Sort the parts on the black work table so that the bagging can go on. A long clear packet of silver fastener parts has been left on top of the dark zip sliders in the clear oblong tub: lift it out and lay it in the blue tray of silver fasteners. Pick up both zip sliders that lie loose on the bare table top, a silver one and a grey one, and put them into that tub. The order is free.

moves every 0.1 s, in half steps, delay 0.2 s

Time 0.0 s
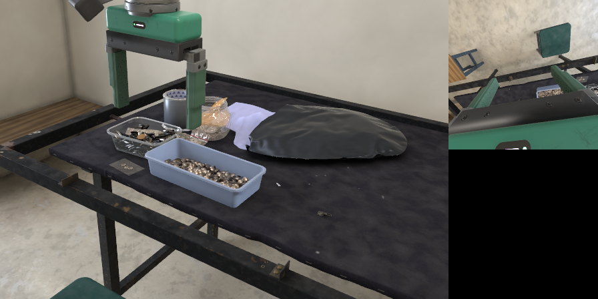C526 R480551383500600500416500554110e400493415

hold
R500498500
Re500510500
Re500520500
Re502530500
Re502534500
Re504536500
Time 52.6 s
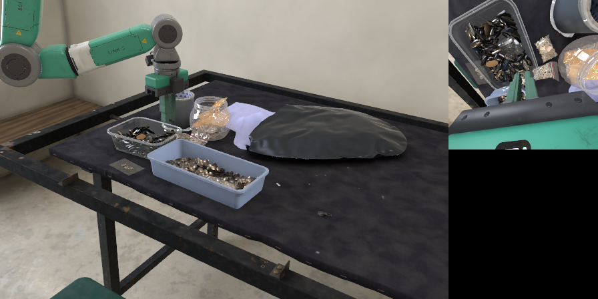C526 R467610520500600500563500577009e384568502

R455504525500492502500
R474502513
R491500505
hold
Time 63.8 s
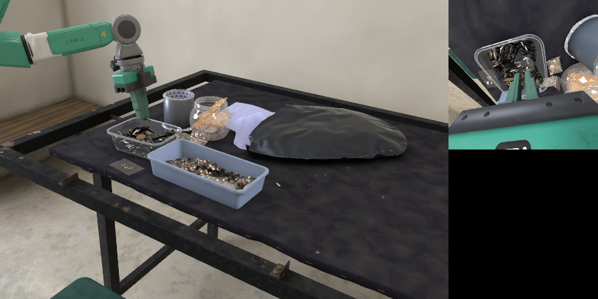C526 R450610525519598489554499584009e361558494

hold
R500526500
R500548498
R498550498
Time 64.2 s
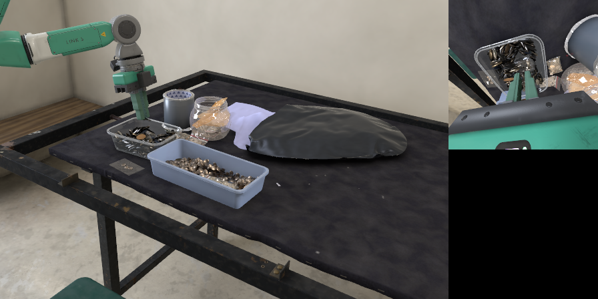C526 R450611525519598489554499584009e361558494

R498538498
R498522500
R500510500500500500510
R500504500500500500507
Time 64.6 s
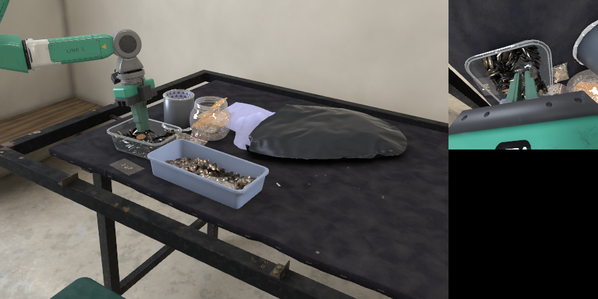C526 R450620525519598489554500584009e361558494

hold
R500500500
hold
hold
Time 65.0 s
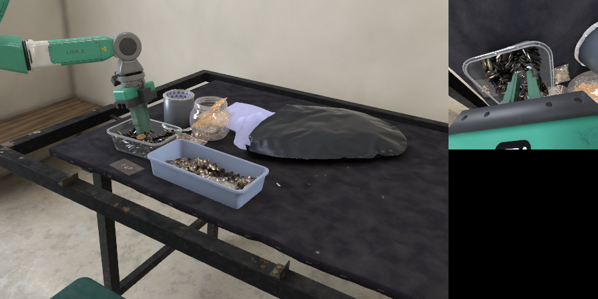C526 R450621525519598489554499584016e361558494

hold
R500476500
R500448500
R500424500
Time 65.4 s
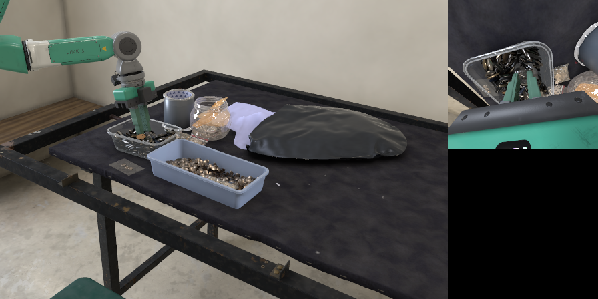C526 R450621525519598489554499584016e361558494

R500414500500500500540e503502508
R500412500500500500540
R500416500498500500540
R502430500498500502540
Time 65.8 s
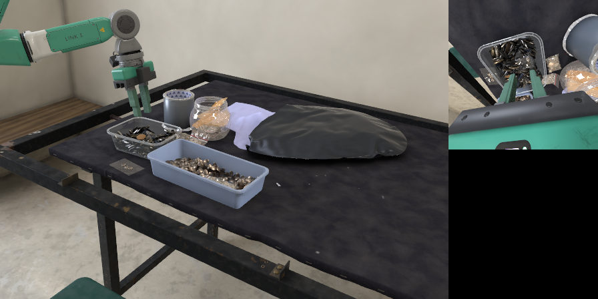C526 R450607525519597489554499584029e361558494

R502450500500500502540
R502474500500500502521
R500492500
hold
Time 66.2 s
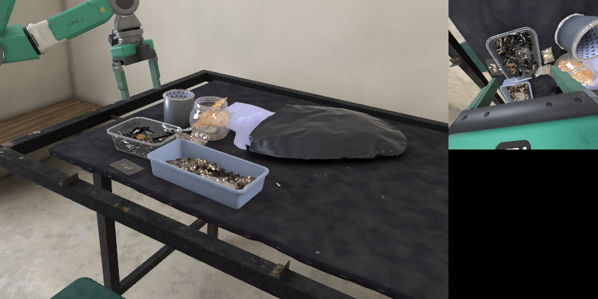C526 R450592525519598489554499584110e364560496

hold
hold
hold
hold
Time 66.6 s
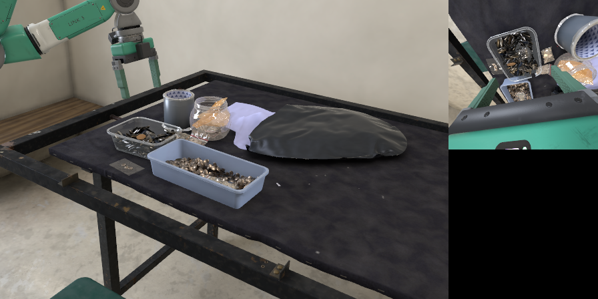C526 R450592525519598488554500584110e365560496

hold
hold
hold
hold
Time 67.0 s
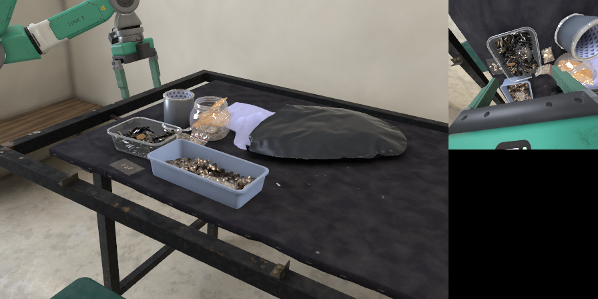C526 R450592525518598488554500584110e365560496

hold
hold
hold
hold
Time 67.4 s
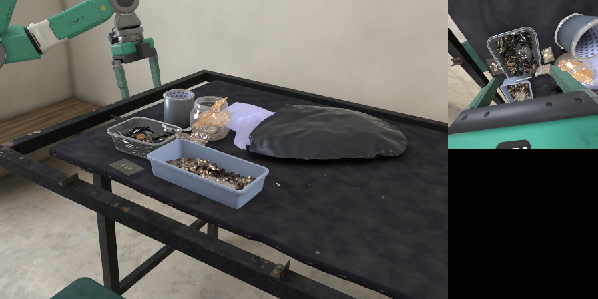C526 R450592525518598488554500584110e365560496

hold
hold
hold
hold
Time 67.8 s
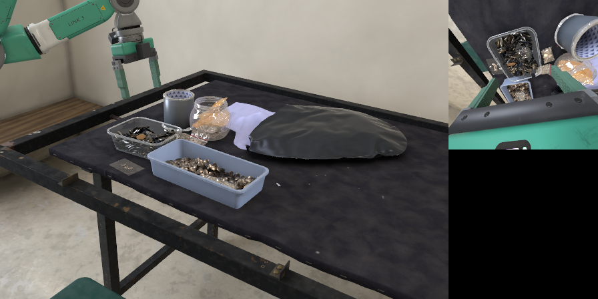C526 R450592525518598488554500584110e365560496

hold
hold
hold
hold
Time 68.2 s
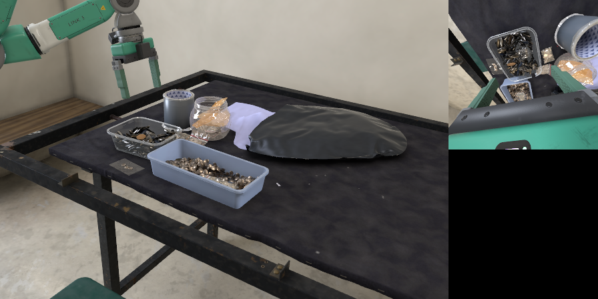C526 R450592525518598488554500584110e365560496

hold
hold
hold
hold
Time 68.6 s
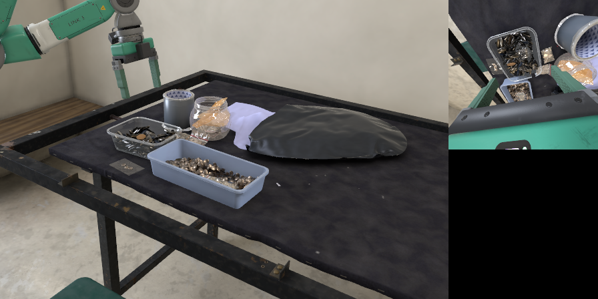C526 R450592525518598488554500584110e365560496

hold
hold
hold
hold
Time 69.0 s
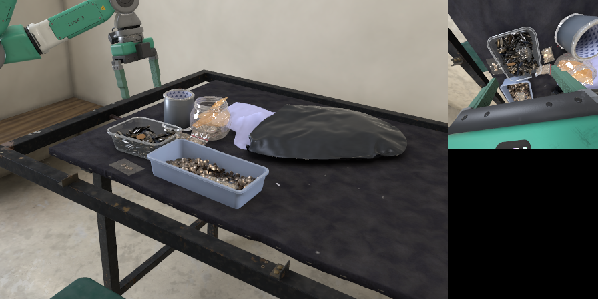C526 R450592525518598488554500584110e365560496

hold
hold
hold
hold
